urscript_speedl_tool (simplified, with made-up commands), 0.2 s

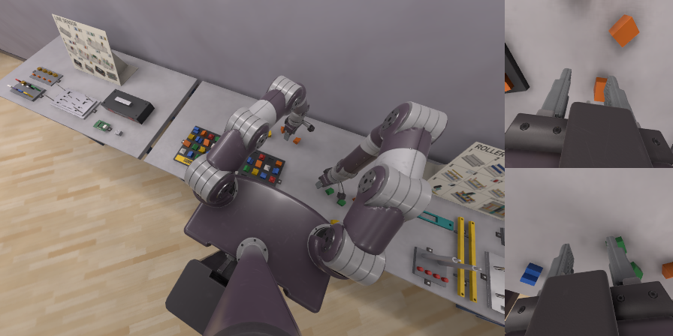R 355 816 229, -1 100 1, 96 0 29, 48. L 208 815 515, 0 100 0, 69 0 73, 48. Base. Camera 887, 0 93 36, 100 0 0

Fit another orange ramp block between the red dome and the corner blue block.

right: speedl(in_tool([-0.113, 0.137, 0.021, -0.01, 0.01, -0.47]), a=5)
right: rq_move(124)
left: speedl(in_tool([-0.130, 0.106, 0.022, 0.01, -0.01, -0.11]), a=5)
left: rq_move(124)
set_base([0.000, 0.000, 0.00])
